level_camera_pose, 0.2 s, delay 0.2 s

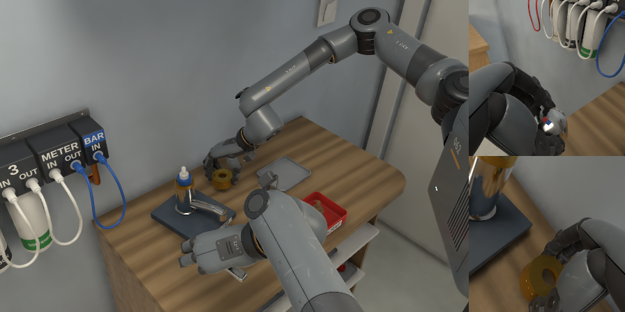R -15 755 882, 0 100 -1, -91 1 41, 48, tips 15 16 123, 27 81 125, 6 81 124, -15 73 121. L -41 613 512, -22 81 54, 92 -1 38, 32, tips 17 -22 123, 26 -71 124, 6 -70 125, -14 -43 57. Base. Camera 796, 1 61 79, 100 -2 0
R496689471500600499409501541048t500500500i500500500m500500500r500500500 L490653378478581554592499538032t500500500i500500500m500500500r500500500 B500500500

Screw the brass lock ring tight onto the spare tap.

R490669465500600499405500532033t508540487i498473494m500483496 L490653378478581554592499538017t507456480i498526491m500524490
